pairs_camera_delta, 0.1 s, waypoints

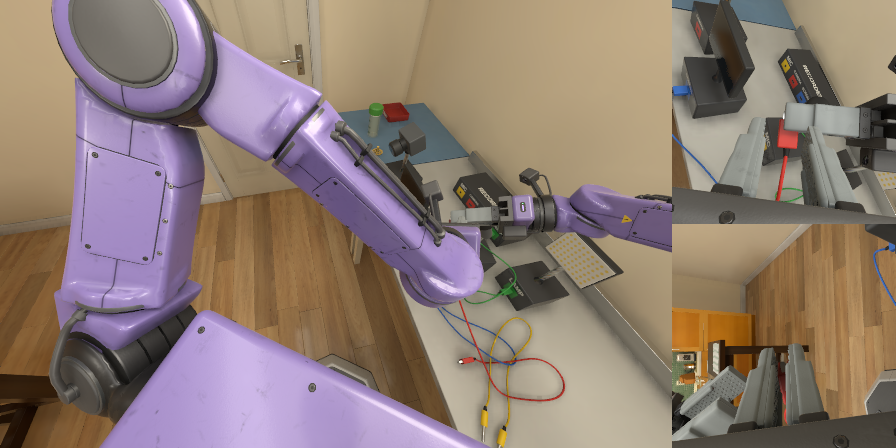R 266 -12 506, -84 5 53, 53 26 81, 11. L 224 0 459, 47 -27 84, 87 3 -48, 33. Base. Camera 710, 0 -58 -81

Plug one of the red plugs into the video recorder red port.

R: position x=-5 y=-30 z=+1 rotation rx=-1.5 ry=-3.1 rz=+5.9 grip=-11 | L: position x=+6 y=-2 z=+10 rotation rx=-0.3 ry=+0.2 rz=+0.9 | base forward=+0 left=+0 turn_left=+0.0
